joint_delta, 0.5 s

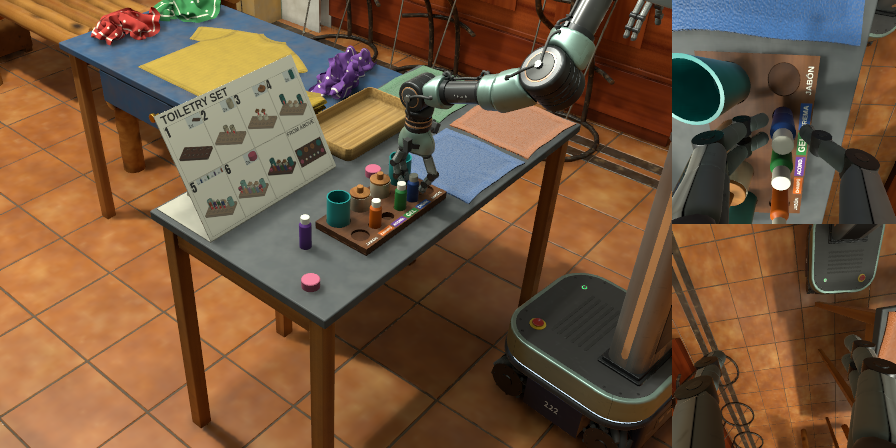R joints -38 79 125 59 -66 -52, 293 -398 205, 0 0 -100, 0 100 0, 126, tips 0 -75 146, 12 74 147, -12 74 147. L joints -17 46 86 47 -70 2, 322 507 70, 0 0 -100, -100 -9 0, 34, tips 0 26 145, 12 -25 147, -12 -25 146. Torso joints 862. Base. Camera -703 1699 1117, 59 -54 -60, -67 -74 1

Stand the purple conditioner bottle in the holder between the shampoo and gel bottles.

R501499500500499499500 L447598585574500571501t500500500i500500500m500500500
